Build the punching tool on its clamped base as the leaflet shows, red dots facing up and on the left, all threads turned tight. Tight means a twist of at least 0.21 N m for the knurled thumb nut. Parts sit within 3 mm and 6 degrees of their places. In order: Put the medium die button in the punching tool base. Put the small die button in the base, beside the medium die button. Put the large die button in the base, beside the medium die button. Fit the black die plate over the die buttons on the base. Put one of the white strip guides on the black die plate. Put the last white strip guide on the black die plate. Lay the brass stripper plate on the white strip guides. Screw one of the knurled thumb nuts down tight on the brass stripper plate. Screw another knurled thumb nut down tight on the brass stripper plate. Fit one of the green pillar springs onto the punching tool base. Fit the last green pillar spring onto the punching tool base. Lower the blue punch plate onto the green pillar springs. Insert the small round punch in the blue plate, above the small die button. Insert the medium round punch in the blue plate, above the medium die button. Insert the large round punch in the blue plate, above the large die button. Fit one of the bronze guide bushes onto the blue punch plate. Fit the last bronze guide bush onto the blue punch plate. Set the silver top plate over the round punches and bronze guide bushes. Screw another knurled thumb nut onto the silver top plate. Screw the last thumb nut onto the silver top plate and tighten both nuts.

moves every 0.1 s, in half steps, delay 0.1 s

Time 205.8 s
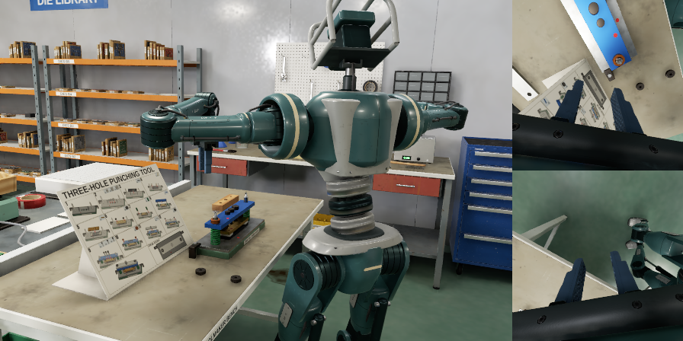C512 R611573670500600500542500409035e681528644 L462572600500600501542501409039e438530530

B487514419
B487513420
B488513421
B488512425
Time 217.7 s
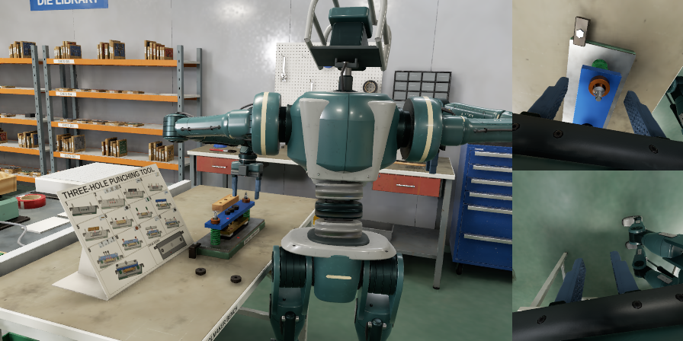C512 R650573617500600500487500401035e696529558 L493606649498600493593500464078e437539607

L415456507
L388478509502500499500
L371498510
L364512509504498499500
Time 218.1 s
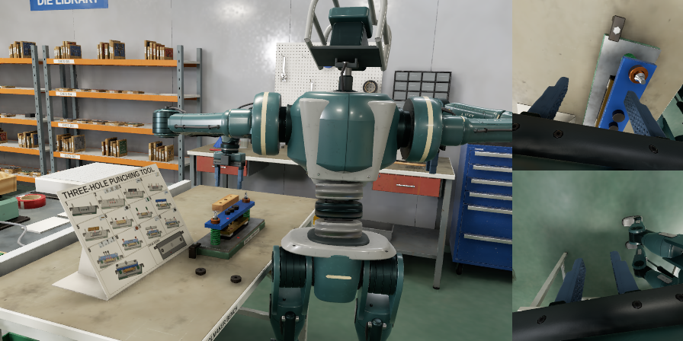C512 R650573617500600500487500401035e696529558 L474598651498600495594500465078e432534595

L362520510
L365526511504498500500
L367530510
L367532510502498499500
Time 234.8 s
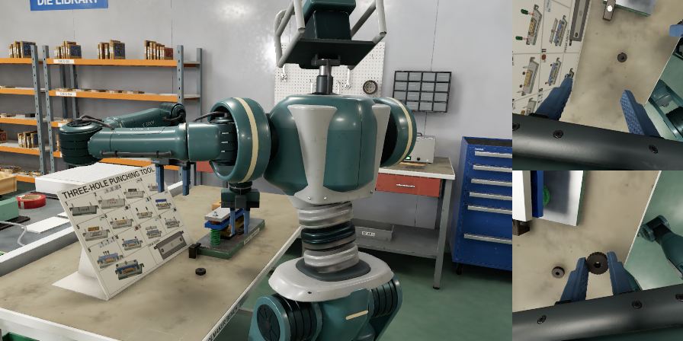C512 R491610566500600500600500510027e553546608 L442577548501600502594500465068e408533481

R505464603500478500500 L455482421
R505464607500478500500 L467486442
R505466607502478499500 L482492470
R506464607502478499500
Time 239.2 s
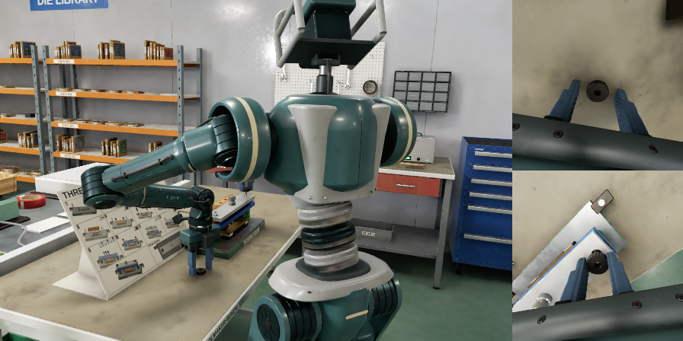C512 R494601648500600500577500564027e559538611 L463635548500600500571500570048e414560494

hold
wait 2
L500500500500500500460
L500500500500500500460
L500500500500500500460
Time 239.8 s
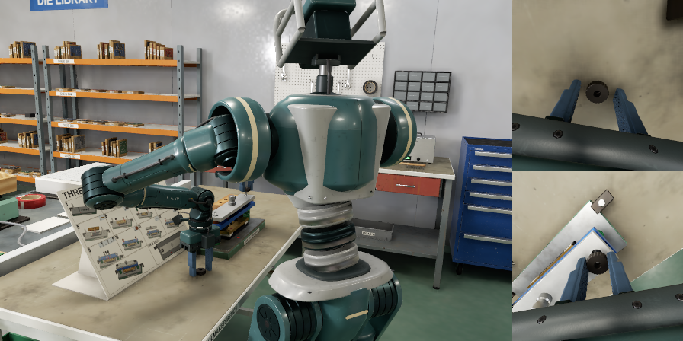C512 R494601648500600500577500564027e559538611 L463636548500600500571500570042e414560494

L500500500500500500467
hold
hold
L500498500
L500486500
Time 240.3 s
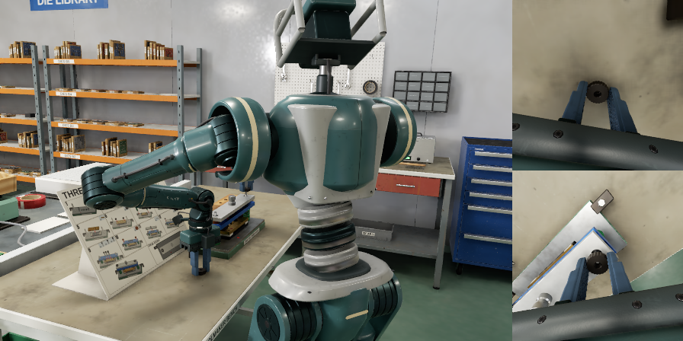C512 R494601648500600500577500564027e559538611 L463636548500600500571500570029e414560494

L499468503e493480503
L501440508500494500500
L503416518500484500500
L507408536500468500500
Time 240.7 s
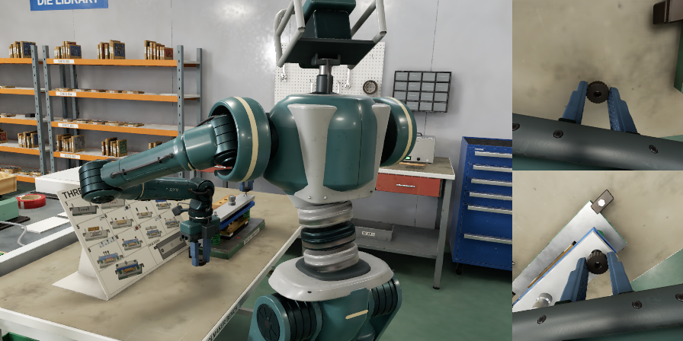C512 R494601648500600500577500564027e559538611 L463626549501600500569499572029e413557494

L510410554498452501500
L513424568498442501500
L515436578500434500500
L516448582500430500500e521490573
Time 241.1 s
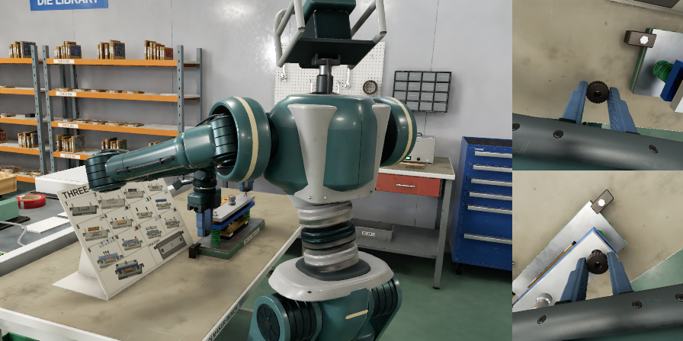C512 R494601648500600500577500564027e559538611 L465609561500600500539500592029e414553503

L514454582500428500500
L515460584502428499500
L515468580502432499500
L512478570503440501500
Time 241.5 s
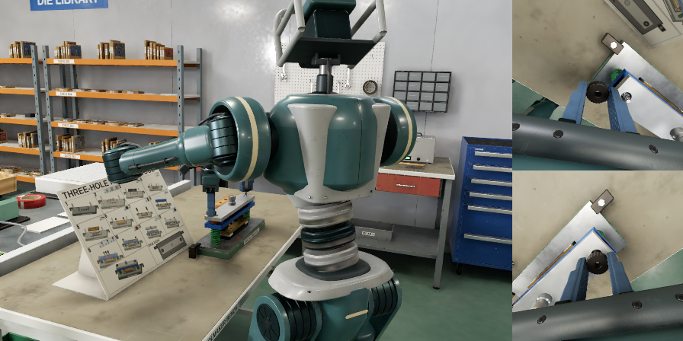C512 R494601648500600500577500564027e559538611 L469599578501600500489500599029e419552519

L511490556501450502500
L507506536500468500500
L502518516502486499500
L500518504
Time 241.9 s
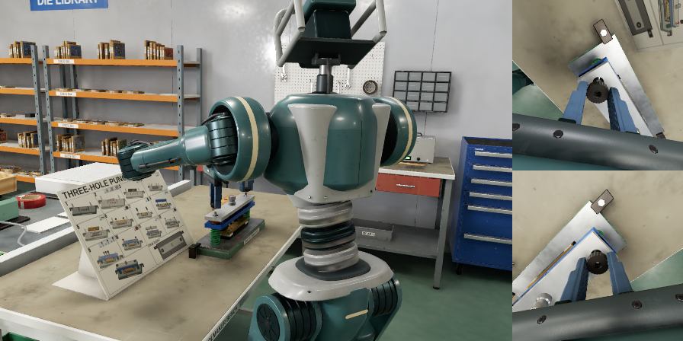C512 R494601648500600500577500564027e559538611 L471598588501600500459500591029e425552528

hold
L500500500500500500500
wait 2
L500502500
R498500501 L500506500
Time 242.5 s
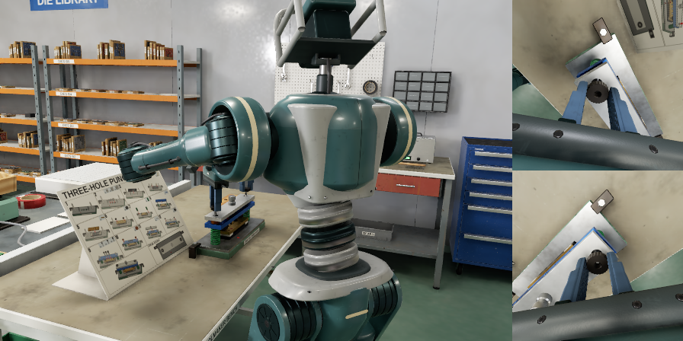C512 R494601648500600500577500564027e559538611 L470600589501600501458500591029e425553528

R498502501 L502508499
R498506501 L500508500
R500508500 L500508500
R500508500 L500510500
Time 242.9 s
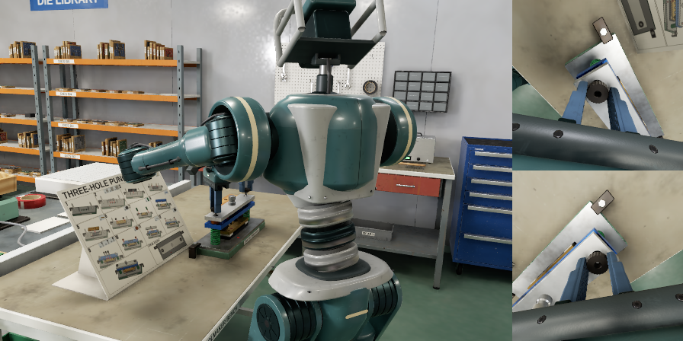C512 R494602648500600499577500564027e558538611 L470602589501600501458500591029e425553528

R500508500
R500510500
L500502500
hold
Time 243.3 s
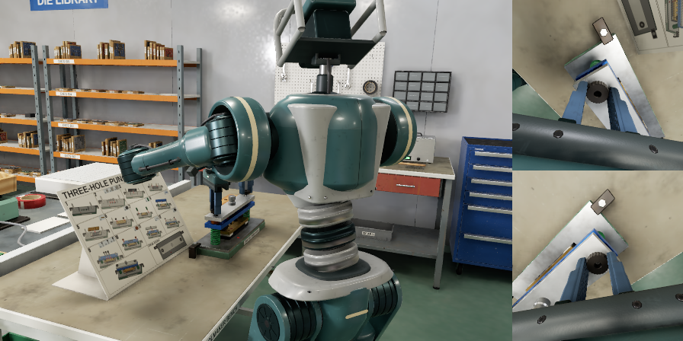C512 R494604648500600499577500564027e558539611 L470603589501600501458500591029e426554528

hold
R500502500500548500500 L500502500500548500500
R500502500500596500500 L500502500500596500500
R500502500500618500500 L500502500500618500500
R500502500500618500500 L500502500500618500500
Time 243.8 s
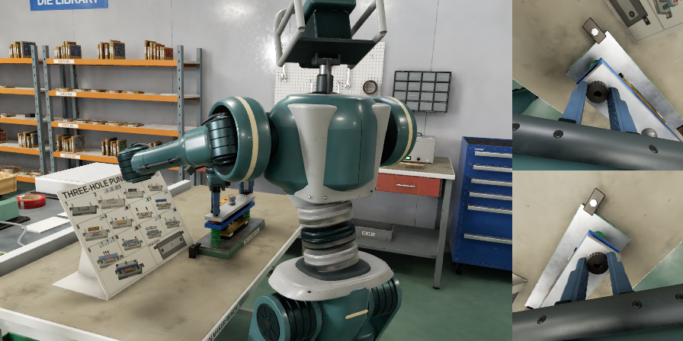C512 R494604648500600499594500535027e558539611 L470603589501600501491499600029e425553528

R500502500500620500500 L500502500500620500500
R500502500500620500500 L500502500500620500500
R500502500500620500500 L500502500500620500500
R500502500500622500500 L500502500500620500500
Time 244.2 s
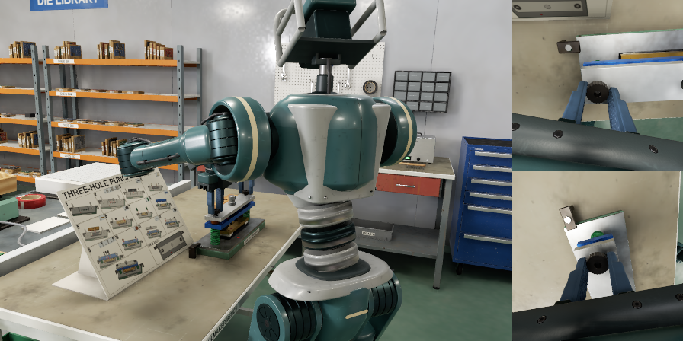C512 R494604648500600499592500462027e558539611 L470603589501600500561499579029e425550528

R500502500500620500500 L500502500500618500500
R500502500500620500500 L500502500500620500500
R500502500500620500500 L500502500500620500500
R498502501500622500500 L500502500500622500500
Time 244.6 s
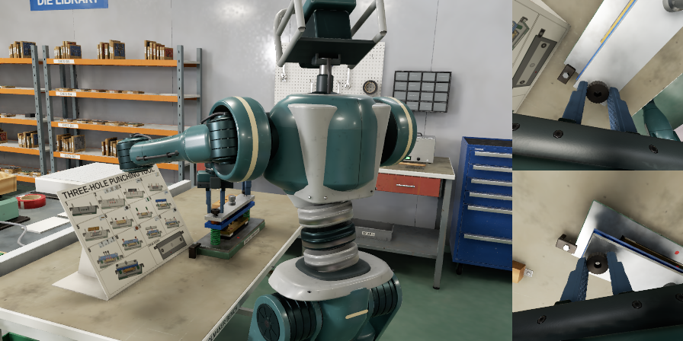C512 R494604648500600499520500402027e558540611 L470603589501600500600499495029e424547529

R498502501500620500500 L500502500500620500500
R498502501500620500500 L500502500500618500500
R498502501500620500500 L500502500500620500500
R500502500500620500500 L500502500499620498500
